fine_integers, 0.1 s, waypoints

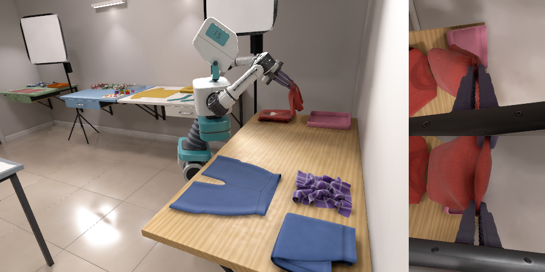R 534 7 1019, 79 -15 -59, 54 -26 80, 7. L 585 117 1019, 64 -49 -59, 54 -26 80, 7. Base. Camera -107 -1509 1369, 5 92 -38, 99 -9 -8
53403,748,101901,19097,13510,8297,737,58468,11722,101943,19397,11129,4369,706,0,0,0

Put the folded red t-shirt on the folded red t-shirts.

52294,1312,100760,18867,13500,8339,465,57364,12241,100845,19257,11062,4421,425,-1,-6,0
